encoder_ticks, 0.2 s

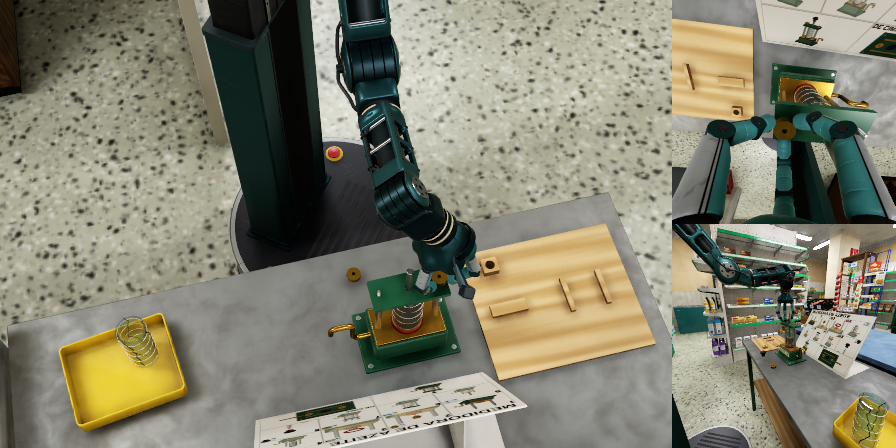R joints 56 32 68 37 -86 112, 414 -375 226, 0 0 -100, -97 -25 0, 25, tips 0 -20 151, 18 11 152, -18 10 151. Torso joints 841. Base. Camera 599 -1050 1668, -23 42 -88, 90 42 -4
2683,2411,2827,2469,1075,3321,25,0,-20,151,18,11,152,-18,10,151,841,0,0,2048

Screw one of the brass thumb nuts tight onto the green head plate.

2687,2499,2662,2500,932,3023,23,0,-19,151,17,9,151,-18,10,151,841,0,0,2048
